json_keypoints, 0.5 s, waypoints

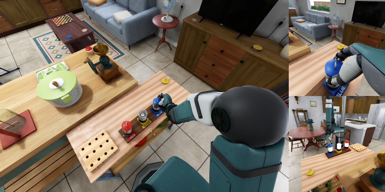R 301 473 133, -21 55 -81, 93 37 2, 52, tips 15 13 125, 24 80 126, 6 80 125. Base. Head 50 57. Camera -15 227 805, 35 42 -84, 77 -64 0
{"arm": {"points": [325.5, 406.8, 229.9, 267.4, 460.1, 132.6, 334.4, 486.6, 133.7], "thumb": [15.1, 12.8, 124.6], "index": [24.4, 79.8, 125.7], "middle": [6.3, 80.1, 125.2]}, "base": [0.0, 0.0, 0.000], "head": [0.872, 0.995]}

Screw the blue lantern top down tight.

{"arm": {"points": [303.9, 468.9, 254.3, 277.2, 442.0, 133.3, 322.3, 510.4, 135.9], "thumb": [15.1, 7.8, 124.6], "index": [23.4, 86.3, 125.7], "middle": [6.3, 84.7, 125.2]}, "base": [-0.2, 0.0, 0.000], "head": [0.863, 0.994]}
